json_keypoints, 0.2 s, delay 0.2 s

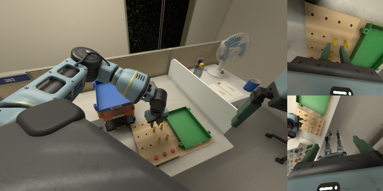R 347 -116 454, 0 0 -100, 0 -100 0, 110. L 446 167 110, 2 1 -100, 80 -61 1, 30. Base. Head 32 44. Camera 128 43 659, 61 38 -69, 53 -85 0
{"right": {"points": [346.8, -116.1, 574.1, 347.0, -51.1, 454.2, 346.4, -181.1, 454.1]}, "left": {"points": [443.9, 165.6, 230.0, 465.5, 151.9, 110.1, 425.9, 182.0, 109.8]}, "base": [0.0, 0.0, 0.000], "head": [0.560, 0.768]}

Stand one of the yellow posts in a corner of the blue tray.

{"right": {"points": [346.6, -115.9, 574.3, 346.8, -50.9, 454.3, 346.2, -180.9, 454.3]}, "left": {"points": [443.7, 166.5, 194.9, 465.4, 152.8, 75.1, 425.8, 182.8, 74.7]}}
